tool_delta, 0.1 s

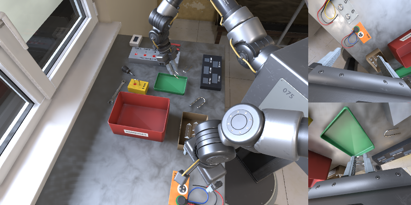R 75 748 703, 35 90 -27, 61 0 79, 23. L 109 588 154, 0 100 0, -45 0 90, 110. Camera 846, -3 83 56, 100 4 0

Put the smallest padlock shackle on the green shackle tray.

R492486522504481507477 L500500500
